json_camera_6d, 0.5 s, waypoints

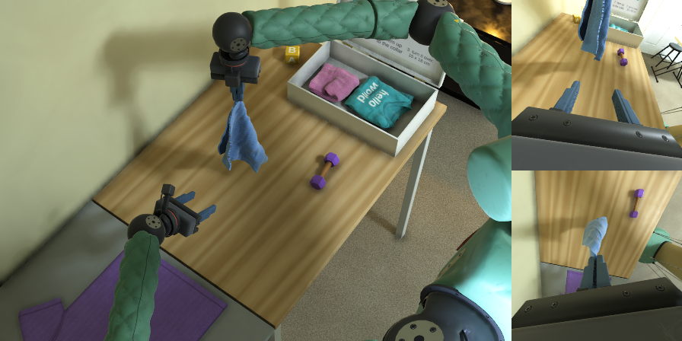R -43 -184 1704, 4 57 82, 98 13 -14, 2. L -140 83 1782, 55 -30 78, 80 47 -38, 60. Base. Camera 1670, -4 -58 -81
{"right": {"position": [-0.043, -0.184, 1.704], "rotation": [0.188, -0.809, 0.557, 0.981, 0.131, -0.141], "gripper": 0.002}, "left": {"position": [-0.140, 0.083, 1.782], "rotation": [0.256, -0.830, -0.496, 0.795, 0.472, -0.380], "gripper": 0.060}, "base": [0.000, 0.000, 0.000]}

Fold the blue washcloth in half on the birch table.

{"right": {"position": [-0.043, -0.185, 1.704], "rotation": [0.453, -0.741, 0.495, 0.890, 0.349, -0.293], "gripper": 0.000}, "left": {"position": [-0.133, 0.049, 1.804], "rotation": [0.157, -0.761, -0.629, 0.794, 0.476, -0.378], "gripper": 0.060}, "base": [0.000, 0.000, 0.000]}
